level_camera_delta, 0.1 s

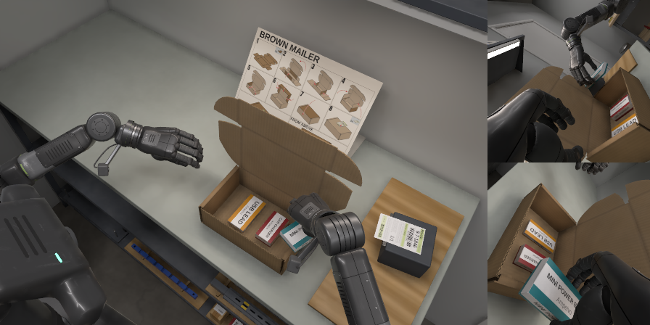R 157 841 462, 26 94 23, -60 -3 80, 53, tips 16 8 124, 21 76 125, 4 77 125, -13 72 122, -28 90 109. L -130 794 612, 62 77 12, -74 54 40, 32, tips 15 -23 124, 21 -70 126, 4 -71 125, -13 -71 121, -27 -73 110. Base. Camera 1832, 1 79 61, 100 -1 0

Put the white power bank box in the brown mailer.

R436500549501483500485t500511499i500493499m500497499r500498500l500500500 L500500500500500500499t500500500i500500500m500500500r500500500l500500500 B500500500
